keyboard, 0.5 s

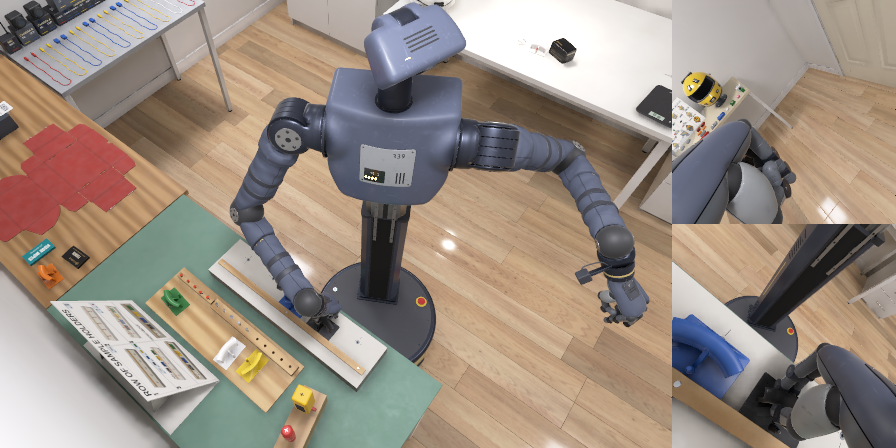R -94 1373 556, -14 96 -24, 56 28 78, 1, tips 14 37 124, 24 51 125, 6 54 125, -10 43 56, -22 41 51. L 613 1101 436, 0 100 -1, -53 0 85, 0, tips 21 -44 80, 18 -47 124, 6 -44 74, -10 -40 66, -22 -38 60. Base. Camera 1444, -3 84 55, 100 3 0

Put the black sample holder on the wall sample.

R> z6 thumb -3 -18 5 index 2 12 3 middle 1 9 3
